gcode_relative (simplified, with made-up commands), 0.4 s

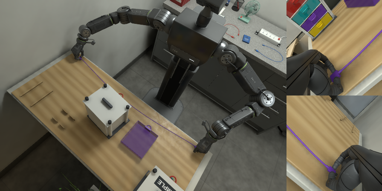R 393 -637 16, 0 -1 -100, 100 -5 0, 2, tips 15 28 91, 15 47 93, 6 38 53, -8 35 47, -18 35 42. L 474 356 15, 0 0 -100, -99 12 0, 5, tips 15 -26 91, 15 -49 92, 6 -38 53, -8 -36 47, -18 -35 43. Base. Camera 934 113 1010, -49 -18 -85, -55 83 14

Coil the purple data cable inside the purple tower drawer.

T1 G91 G1 X-2.1 Y1.7 Z0.7 A0.0 B0.0 C0.0 S0.0
T2 G91 G1 X-2.5 Y1.9 Z0.5 A0.0 B0.0 C0.0 S0.0
